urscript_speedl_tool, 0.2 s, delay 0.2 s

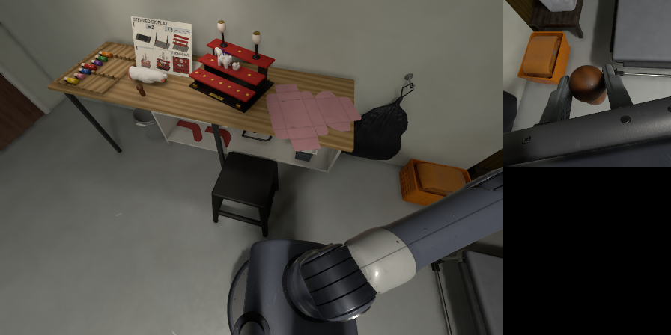R 931 681 296, 76 64 7, 9 0 -100, 38. Base. Head 6 57. Camera 825, 0 84 54, 100 0 0

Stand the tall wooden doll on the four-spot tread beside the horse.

speedl(in_tool([0.000, -0.002, -0.004, 0.00, 0.00, 0.00]), a=5)
rq_move(253)
set_base([-0.010, 0.290, -0.11])
set_head([0.00, 0.00])
